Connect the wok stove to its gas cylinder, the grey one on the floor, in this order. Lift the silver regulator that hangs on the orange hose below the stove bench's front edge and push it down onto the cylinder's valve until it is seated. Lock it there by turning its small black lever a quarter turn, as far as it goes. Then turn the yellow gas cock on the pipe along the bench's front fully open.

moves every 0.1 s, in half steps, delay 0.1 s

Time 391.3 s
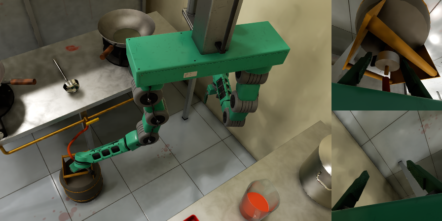C552 R604877577500600500404500472104e607798484 L397898458470590532426499432076e498798456

L533436474
L529458482
L515484492
hold
hold
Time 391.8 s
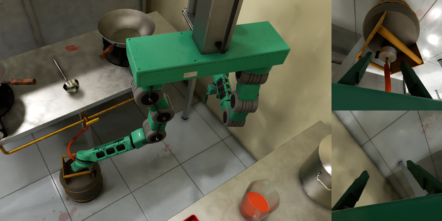C552 R604877577500600500404500472104e607798484 L401889454470590532426500432076e505797458

hold
hold
hold
L503502500
hold
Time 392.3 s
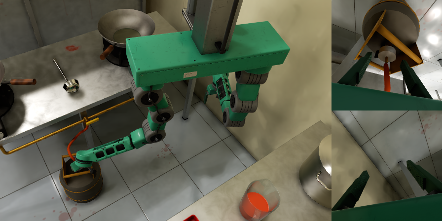C552 R604877577500600500404500472104e607798484 L401889454470590532426500432076e505797458

L501500499
hold
hold
hold
L503476497500502500460
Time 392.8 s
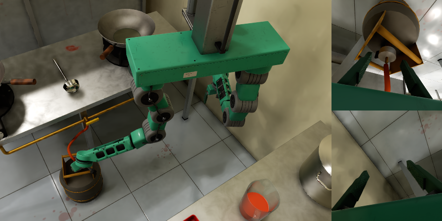C552 R604877577500600500404500472104e607798484 L402889454470590532426500432076e505797458

L507448493501504501460
L513420491501506501460
L523408496503508500500
L532402509503508500500
L541408522503508500460
